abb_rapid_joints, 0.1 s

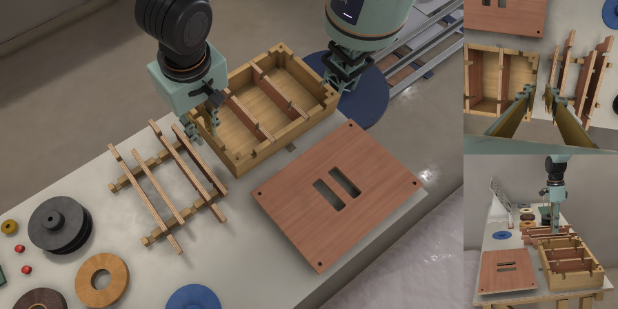R joints -14 44 95 0 43 -76, 827 198 956, -2 -1 -100, 100 0 -2, 25. Torso joints 147. Camera 997 595 1659, -24 -39 -89, -81 59 -4
MoveAbsJ [-14.0,43.6,94.6,0.0,43.0,-76.1], vmax, fine, tool0;
g_MoveTo 25.1;
Set_torso [146.8];

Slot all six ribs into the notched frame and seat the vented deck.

MoveAbsJ [-13.8,46.7,88.0,-0.2,45.3,-76.2], vmax, fine, tool0;
